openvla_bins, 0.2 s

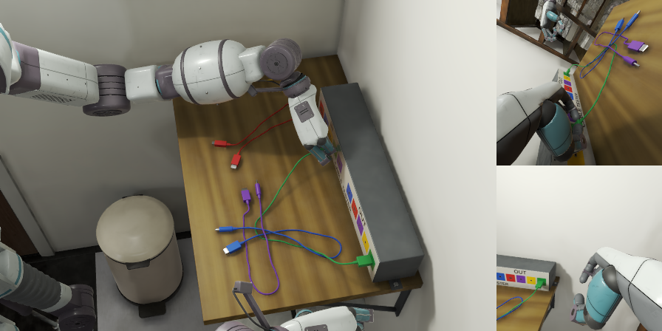R 159 276 1096, 27 13 95, 96 -14 -25, 14, tips 24 34 133, 26 83 136, 9 54 93. L 185 -34 1452, 47 48 74, -22 -74 63, 1, tips 24 -43 132, 27 -72 135, 9 -55 78. Base. Camera 1205, -1 -59 -81

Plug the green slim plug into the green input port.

128 128 128 128 128 128 31 128 128 128 128 128 128 128 128 128 128 128 128 128 128 128 1 129 126 127 129 130 128 128 128 128 128 128 128
